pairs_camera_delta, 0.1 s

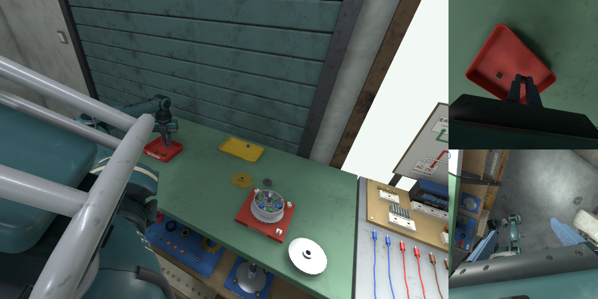R 193 334 82, -4 81 58, 17 58 -80, 110. L -273 -30 1026, -4 81 58, 100 2 4, 12. Base. Camera 633, 4 -81 -58

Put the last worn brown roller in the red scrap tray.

R: position x=+0 y=+0 z=+0 | L: position x=-1 y=+16 z=+11 rotation rx=+0.1 ry=+0.0 rz=+0.0 grip=-11 | base forward=+0 left=+0 turn_left=+0.0
